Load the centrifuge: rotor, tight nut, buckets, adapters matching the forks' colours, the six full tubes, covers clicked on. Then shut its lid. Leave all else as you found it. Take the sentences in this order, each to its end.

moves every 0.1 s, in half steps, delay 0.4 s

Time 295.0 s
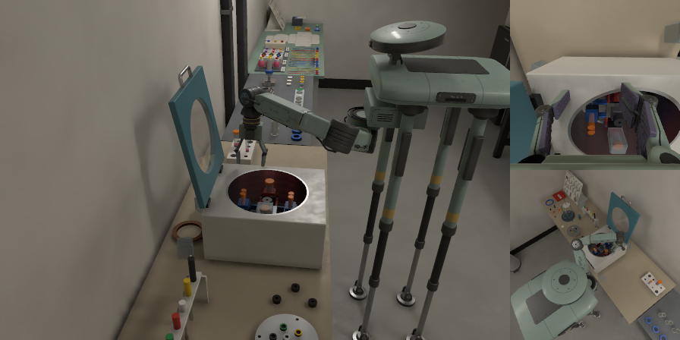C530 R495696605498599486599500488082e564645555

R424546545494500501500
R410544521494500501500
R400544504494500501500
R399542495492502502500
R401542489490502503500
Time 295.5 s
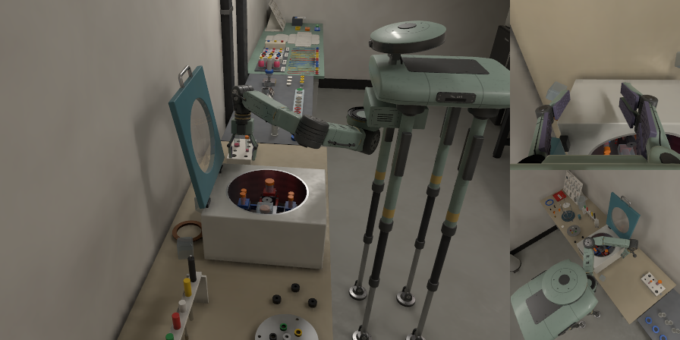C530 R483705626498598480599500488082e543650569

R406542486486500504500e456518563
R427534478475500505500
R449524472466502506500
R473514470462502506500
R489510469462500506500
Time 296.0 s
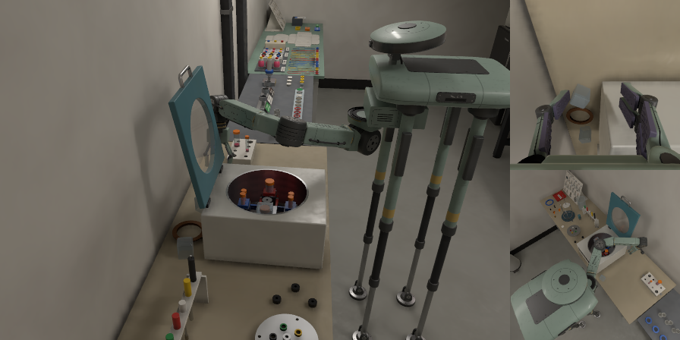C530 R457717626498596472599499488082e528657585

R496510470462500506500
R497512472464500505500
R497524476468500505500
R498532485477502504500
R499526491
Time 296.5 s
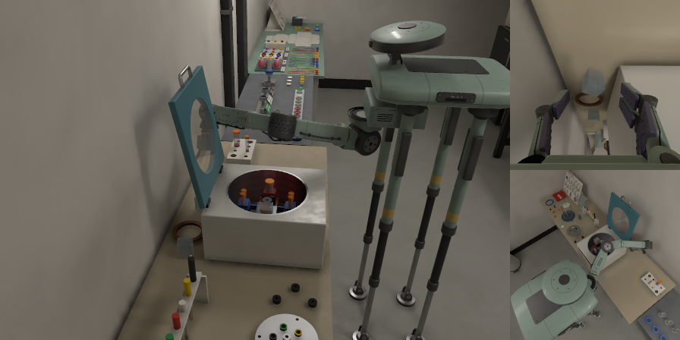C530 R450721619493582443599500488082e523657597

R499512498496500500500
R502506499
R500504500
hold
hold
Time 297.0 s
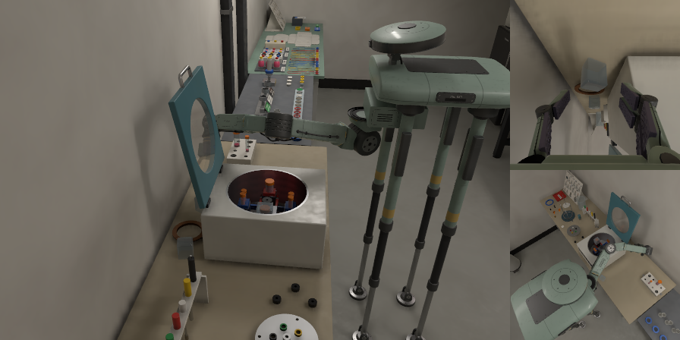C530 R449727615491571430599500487082e521660601

hold
R497514488502506499500
R495528473500512500500
R494538462500510500500
R492538463500506500500
R494538462
